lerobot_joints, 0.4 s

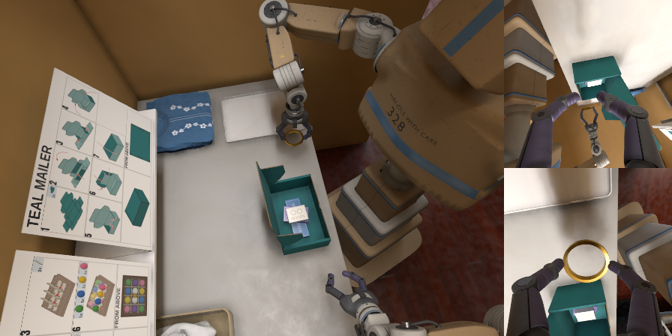R joints 87 62 -108 136 -72 -15 14, 244 -319 924, 1 8 -100, -83 55 3, 67, tips 0 -45 146, 0 39 146. L joints 75 37 -82 68 -68 32 -81, 430 166 978, -13 -70 -70, 92 -34 17, 26, tips 0 21 146, 0 -21 147. Torso joints 585. Base. Camera 643 197 1942, -17 -43 -89, -85 52 -9
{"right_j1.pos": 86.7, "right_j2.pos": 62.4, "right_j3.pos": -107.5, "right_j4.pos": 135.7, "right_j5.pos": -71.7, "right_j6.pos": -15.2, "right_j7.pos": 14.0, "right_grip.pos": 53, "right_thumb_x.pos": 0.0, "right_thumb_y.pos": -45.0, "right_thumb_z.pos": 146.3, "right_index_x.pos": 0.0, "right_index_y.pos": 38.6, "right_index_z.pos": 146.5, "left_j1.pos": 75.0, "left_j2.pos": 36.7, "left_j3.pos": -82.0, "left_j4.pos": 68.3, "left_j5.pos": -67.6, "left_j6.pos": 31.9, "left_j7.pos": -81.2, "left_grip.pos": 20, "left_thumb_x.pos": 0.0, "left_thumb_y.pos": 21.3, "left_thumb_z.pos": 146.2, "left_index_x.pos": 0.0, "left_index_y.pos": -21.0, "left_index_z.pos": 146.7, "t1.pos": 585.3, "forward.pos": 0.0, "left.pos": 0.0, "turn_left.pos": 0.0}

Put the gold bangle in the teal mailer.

{"right_j1.pos": 89.2, "right_j2.pos": 32.7, "right_j3.pos": -108.7, "right_j4.pos": 130.8, "right_j5.pos": -71.6, "right_j6.pos": -21.2, "right_j7.pos": 25.3, "right_grip.pos": 42, "right_thumb_x.pos": 0.0, "right_thumb_y.pos": -31.0, "right_thumb_z.pos": 145.3, "right_index_x.pos": 0.0, "right_index_y.pos": 18.9, "right_index_z.pos": 143.3, "left_j1.pos": 74.7, "left_j2.pos": 36.7, "left_j3.pos": -82.1, "left_j4.pos": 68.2, "left_j5.pos": -67.4, "left_j6.pos": 31.9, "left_j7.pos": -81.5, "left_grip.pos": 20, "left_thumb_x.pos": 0.0, "left_thumb_y.pos": 21.2, "left_thumb_z.pos": 146.3, "left_index_x.pos": 0.0, "left_index_y.pos": -21.3, "left_index_z.pos": 147.0, "t1.pos": 588.0, "forward.pos": 0.0, "left.pos": 0.0, "turn_left.pos": 0.0}
